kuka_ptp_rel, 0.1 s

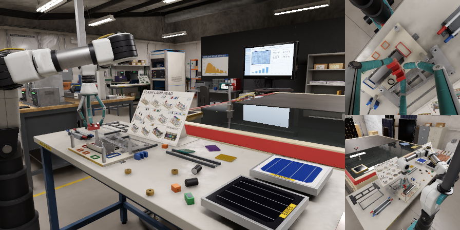R joints 104 28 -99 117 -82 83 -116, 360 -7 127, 1 0 -100, 92 40 1, 41, tips 0 -35 199, 8 4 193, -31 20 200. Torso joints 380. Base. Camera -7 -1174 374, 59 79 -18, 80 -60 -2

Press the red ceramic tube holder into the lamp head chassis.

PTP_REL {A1 -1.08, A2 -1.22, A3 -1.12, A4 -0.17, A5 -1.59, A6 -1.08, A7 -0.58}
GRIP(25.2)
SET_torso({t1 -1.2})
